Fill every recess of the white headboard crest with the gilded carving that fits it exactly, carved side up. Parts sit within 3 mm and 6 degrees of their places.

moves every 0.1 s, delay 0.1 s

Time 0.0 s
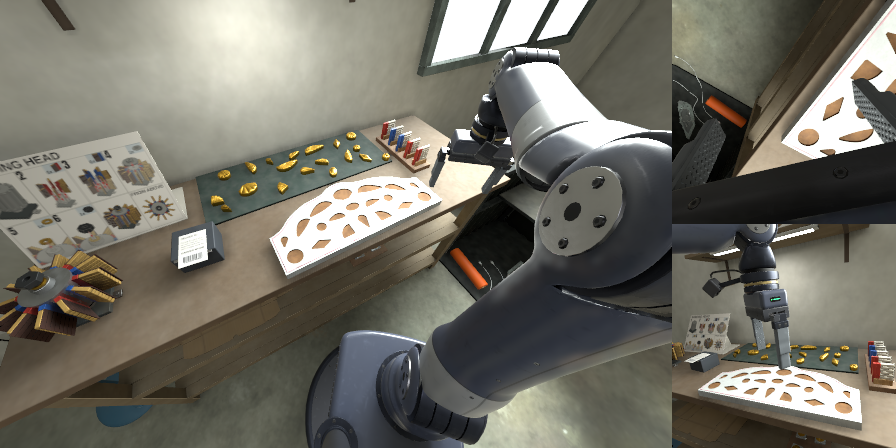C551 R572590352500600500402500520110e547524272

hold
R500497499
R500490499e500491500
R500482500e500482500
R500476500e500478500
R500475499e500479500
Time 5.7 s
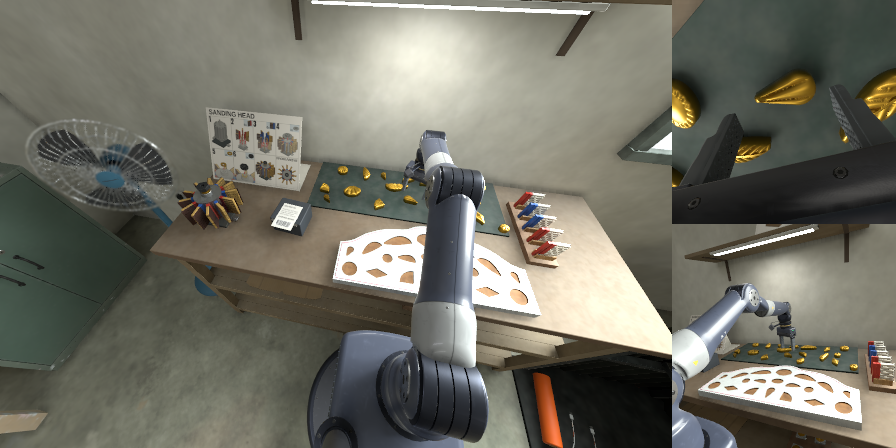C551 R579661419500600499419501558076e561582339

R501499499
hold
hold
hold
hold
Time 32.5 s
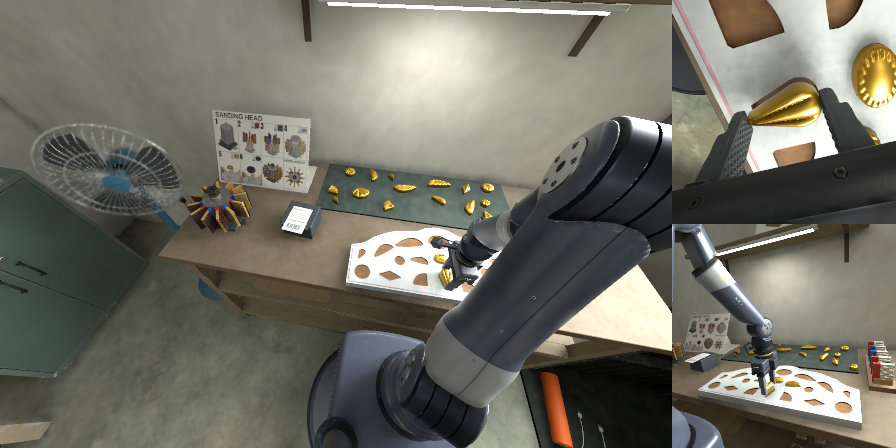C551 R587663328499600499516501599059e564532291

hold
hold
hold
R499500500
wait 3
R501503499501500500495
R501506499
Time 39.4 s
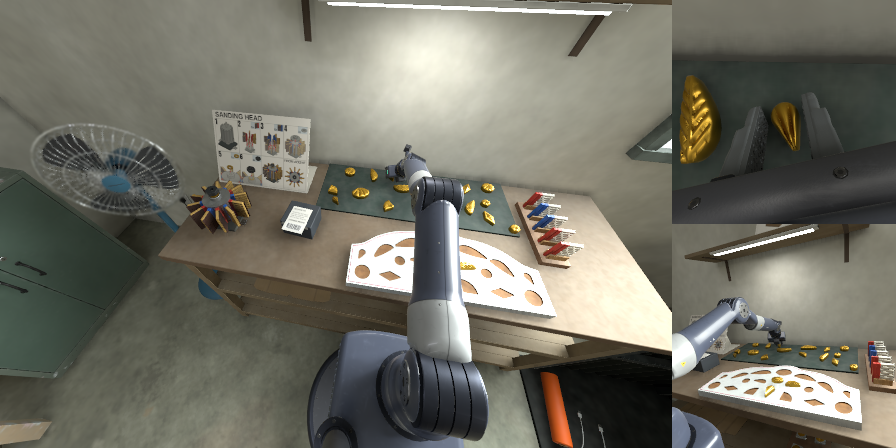C551 R563668458490574566599500515029e557591343

R500499499500500500497
hold
R500499499500500500497
hold
R501499499501500500497
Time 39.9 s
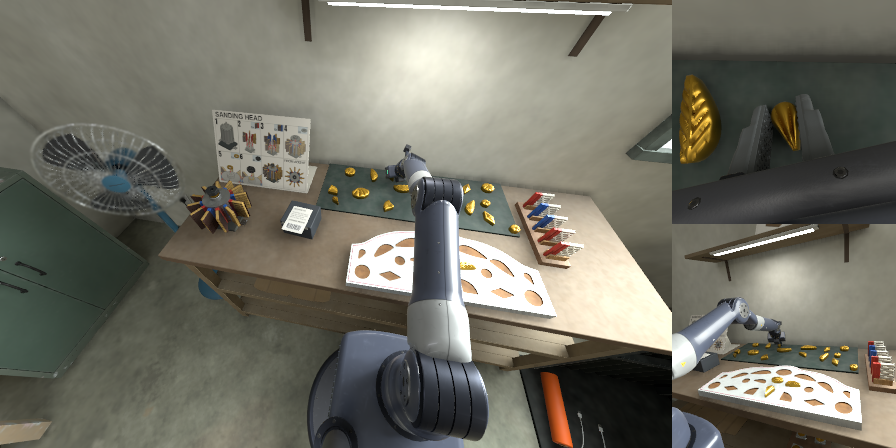C551 R563668458490574566599500515023e557591343

hold
R500499499500500500497
R500499499
hold
hold
R500495499
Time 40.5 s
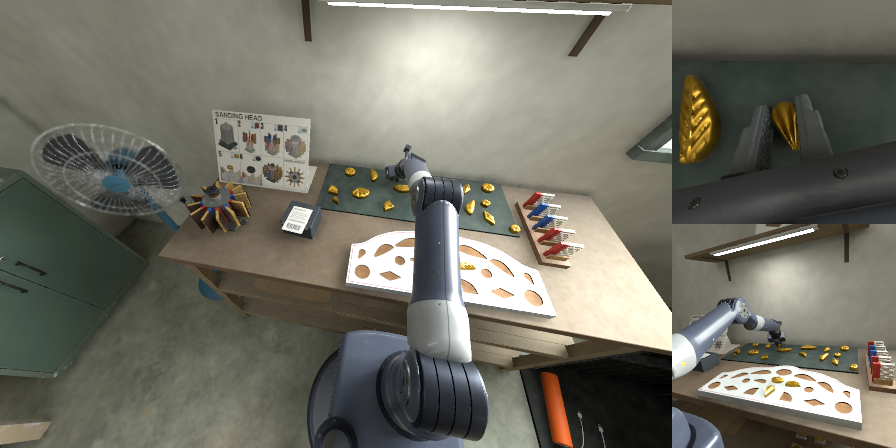C551 R563668458490574566599500515022e557591343

R500490499
R500485499
R500482498
R506479492
R514478481
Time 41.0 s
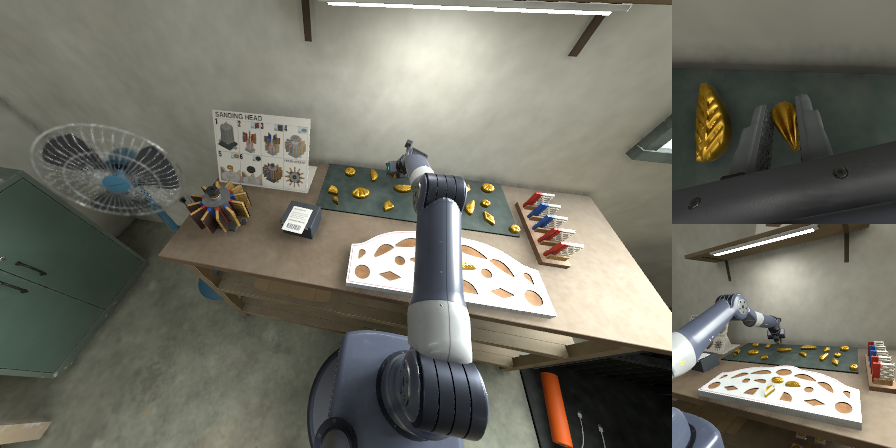C551 R563662458490574566599500515022e556588342

R524480468
R531487456
R536494449500501500500
R538496447
R538497448
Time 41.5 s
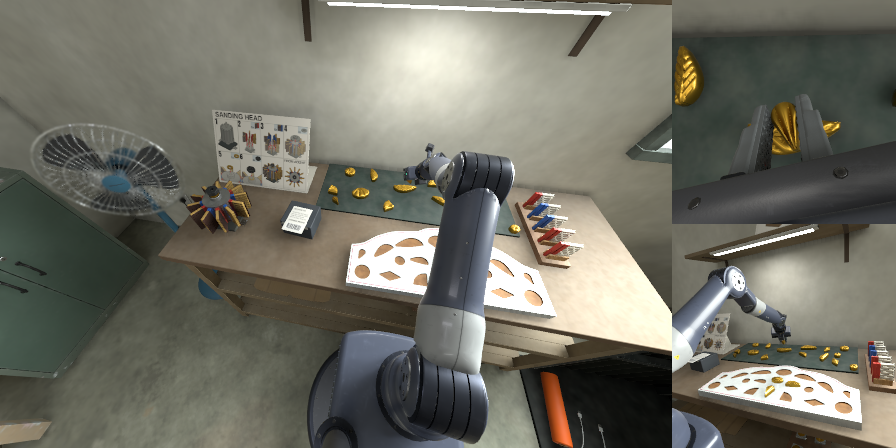C551 R581655435491574567599500514022e565564328

R538497447499501500500
R538497446
R539497446
R539498447500501500500
R538499448
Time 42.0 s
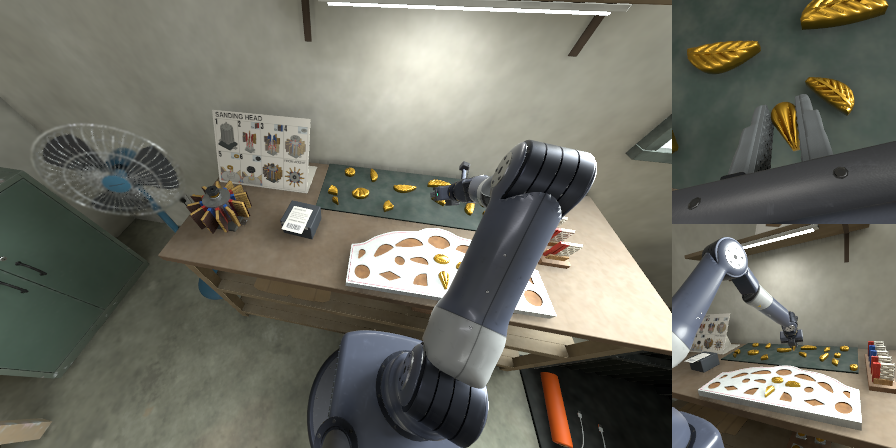C551 R601653406492574567599500512022e576552314

R537499447
R538498447499501500500
R538498447
R537499448
R538499447500501500500
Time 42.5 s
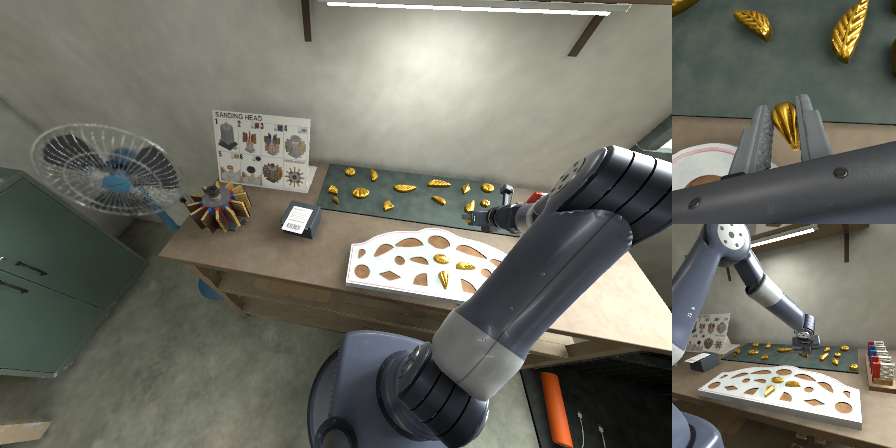C551 R622653377493574567599500511022e586547299

R538499448
R537499448
R538500447500501500500
R538500448
R537502448
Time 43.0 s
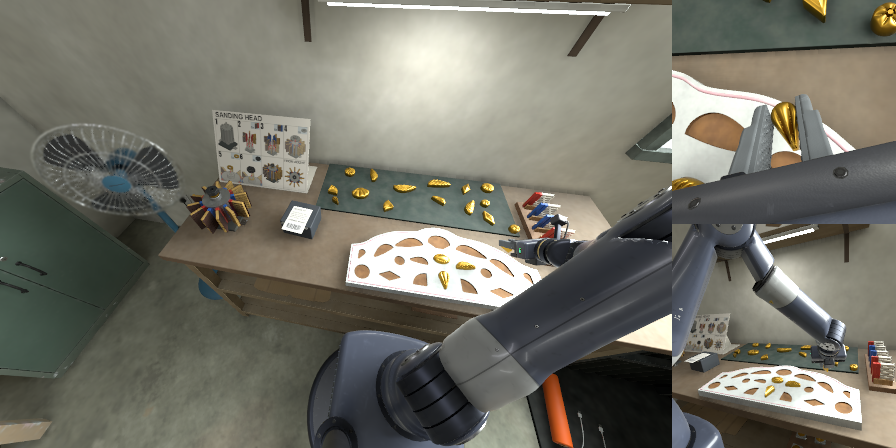C551 R643653349494574567600499509022e597546284

R534507453
R527515462499501500500
R517519476
R507518490
R500512499
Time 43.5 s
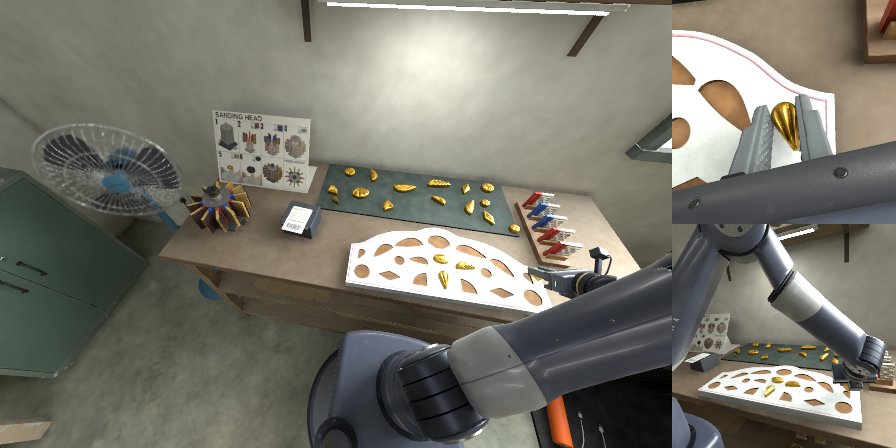C551 R655660332494574567600500509022e606553276

R499504501500500500497
R499500500
hold
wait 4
R498499501
hold
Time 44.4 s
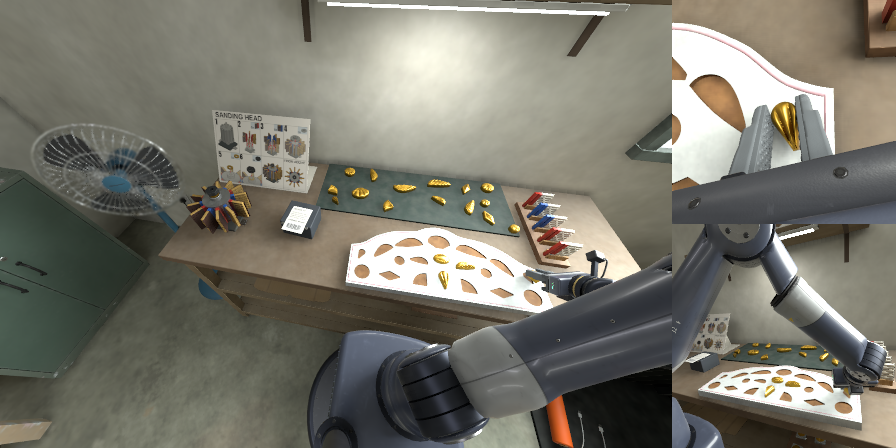C551 R655662332494574567600500509022e607553277

hold
R499500500500500500505
R499502500500501500500
R499505500500502499500
R500506500
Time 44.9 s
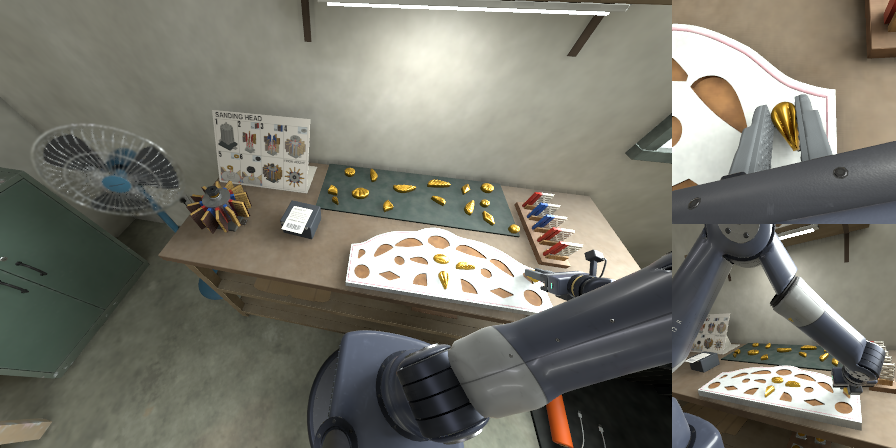C551 R655662333495574567600500507021e607553277

R500506500
R500505500
R499505499
R499503499
hold
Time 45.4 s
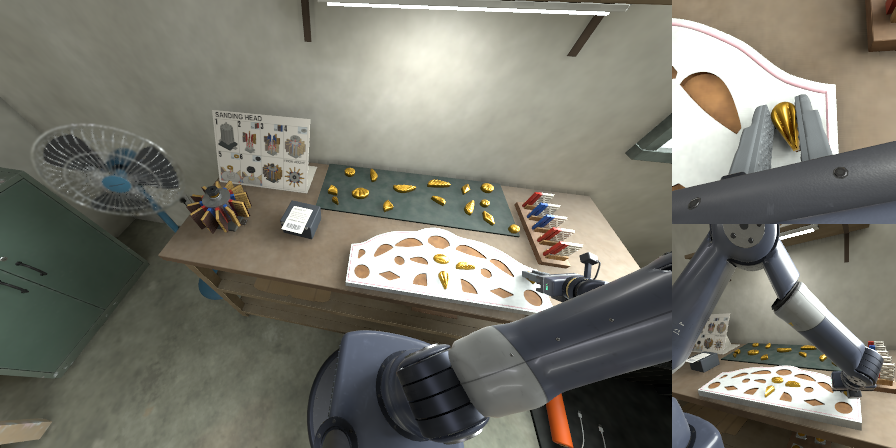C551 R655665333496574567600499507021e608555278

hold
R499501500500500500511
hold
hold
hold
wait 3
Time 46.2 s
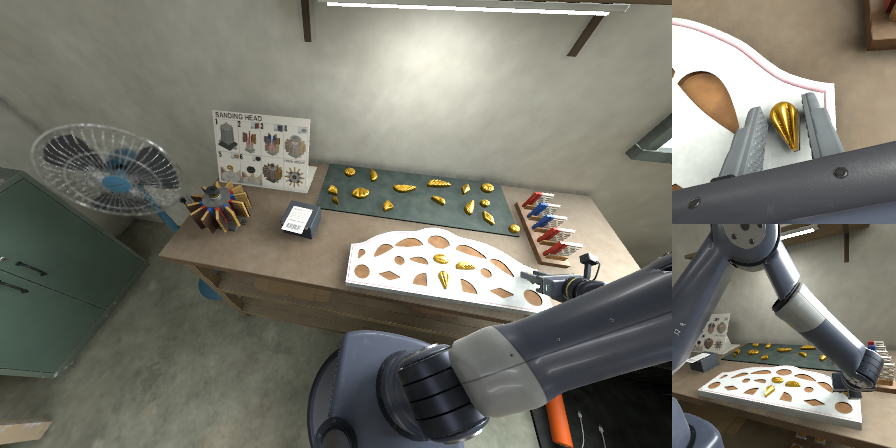C551 R655665333496574567600499507032e608555278

hold
R499496500
R499491500
R499487500
R498484502
R494481515
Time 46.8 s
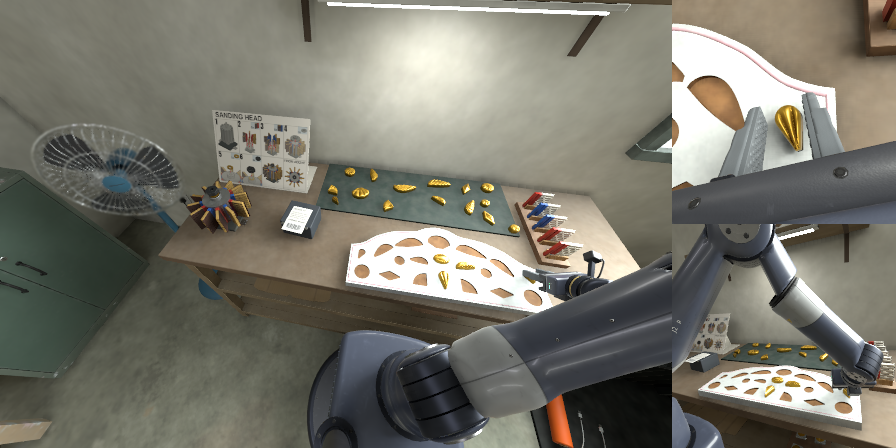C551 R655662333496574567600499507032e607553277

R489479530
R484485546500501500500
R481492556500501500540
R479497560500501500540
R478498559500501500540
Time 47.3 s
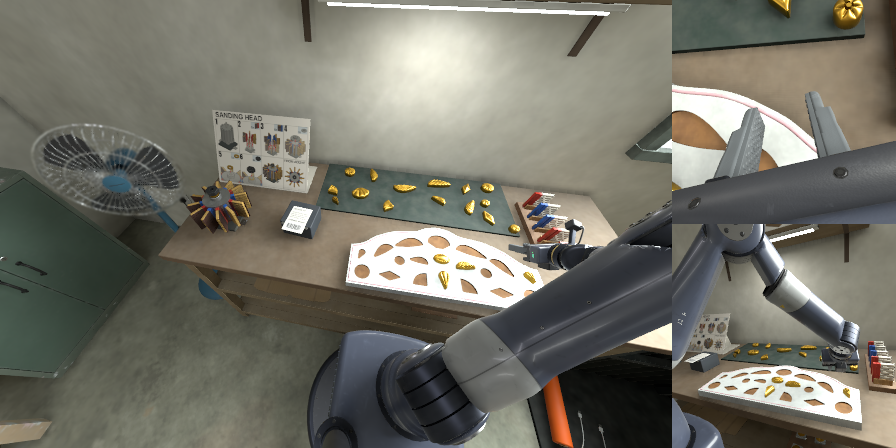C551 R646654358497574567600499506047e598550289

R478498560500501500540
R479499559501501500540
R479499559501501500540
R479499560500501500536
R479499559500502500500
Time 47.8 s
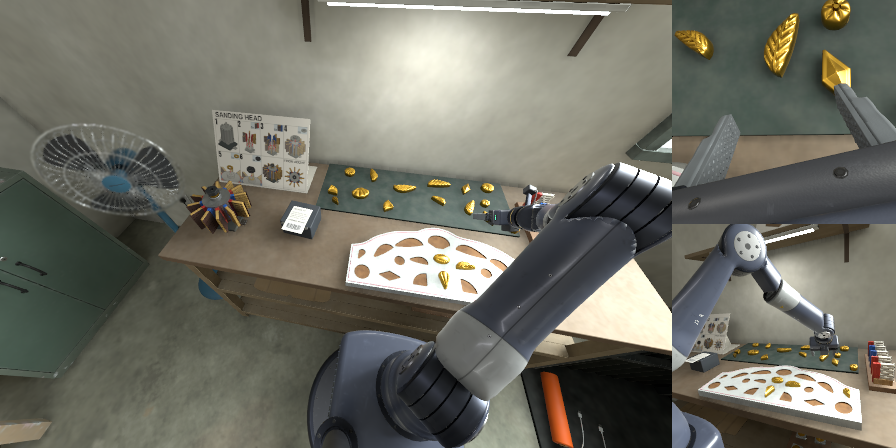C551 R635654391498574567600500504092e591555306

R478500560
R479500559501501500500
R479500558501501500500
R479500559
R480501557501501500500
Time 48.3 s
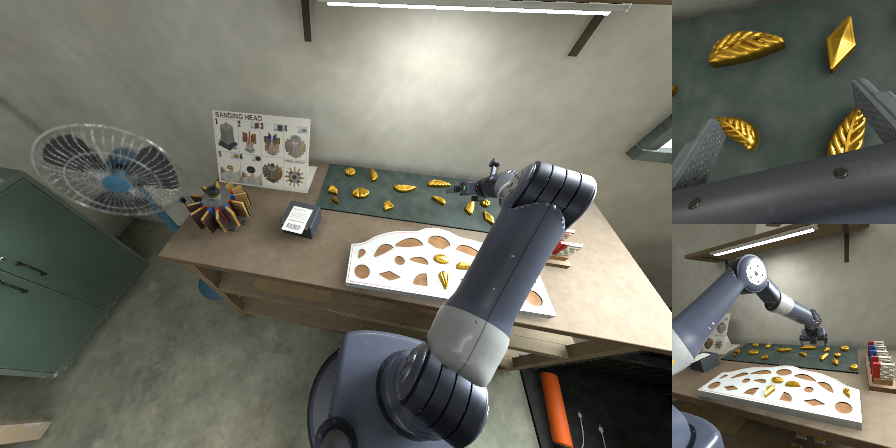C551 R623654424499574567600500502110e585569322

R481503555
R482506551500501500500
R489511533
R495514515
R500509503
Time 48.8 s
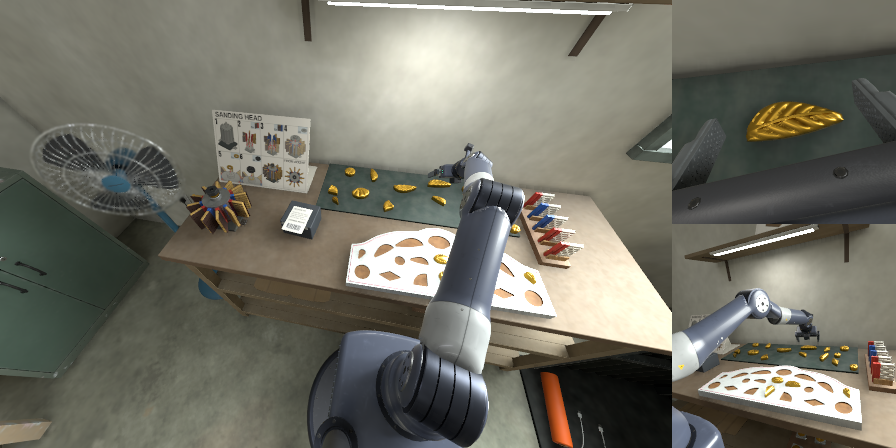C551 R615659445500575566600500500110e581588334

R500503500
hold
hold
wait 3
R501499498
hold
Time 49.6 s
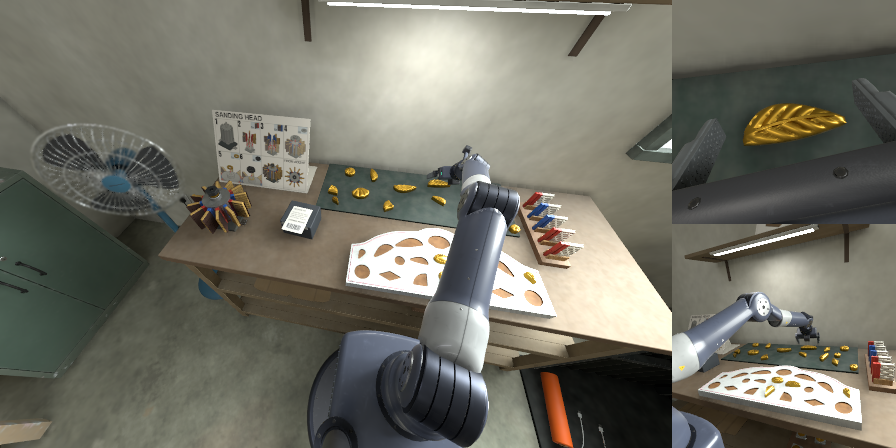C551 R616660445500574567600500500110e581589334

hold
hold
R498504497501501500500
R497509496501502499500
R498513497500502499500
R499513499500501500497
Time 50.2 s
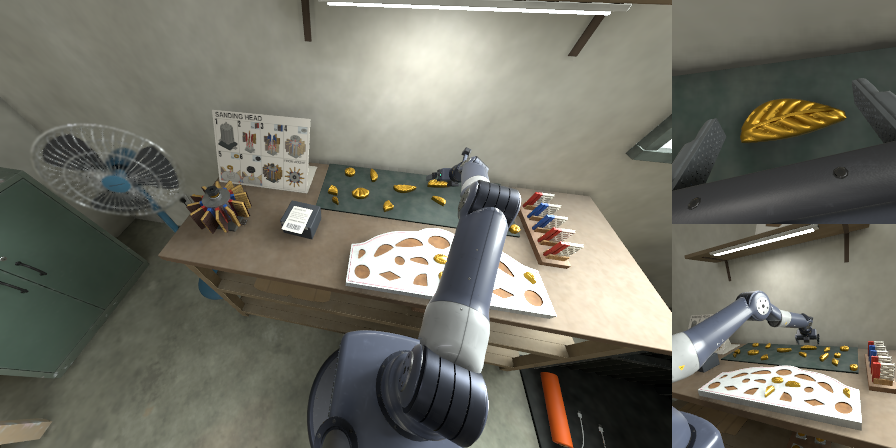C551 R615663445502574567600499498110e580588335

R500511499
R500507499500500500497
R500503499500500500497
R500502499500500500497
R500501499500500500497
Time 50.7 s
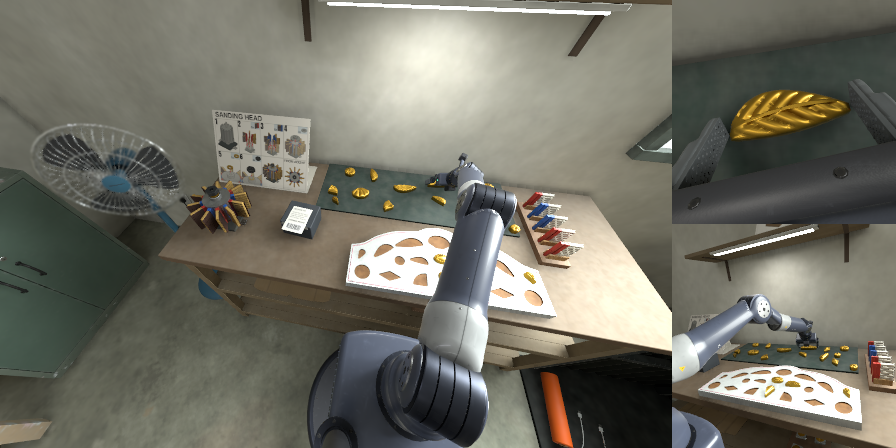C551 R615668445502574567600500498102e580591335

R500500499500500500497
R500499499500500500497
hold
R500498499500500500497
R500493499
R499488499
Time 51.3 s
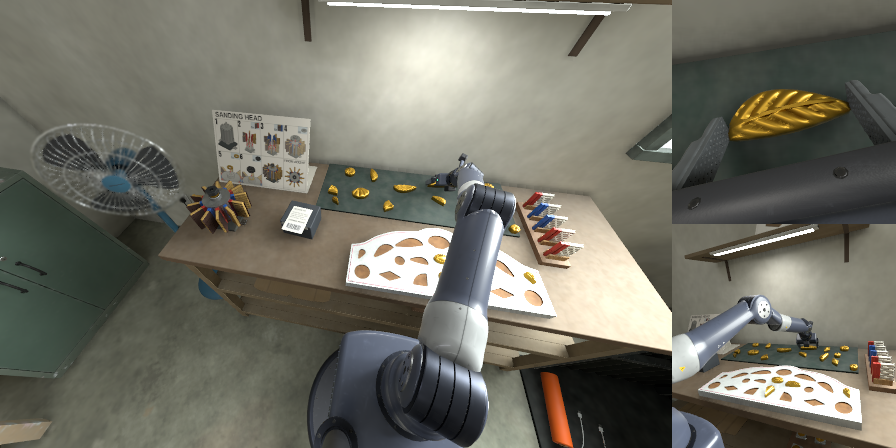C551 R615667445502574567600500498099e580591335

R499484499
R501480497
R506477486500501500500
R513477473500503500500
R520482459500504500500
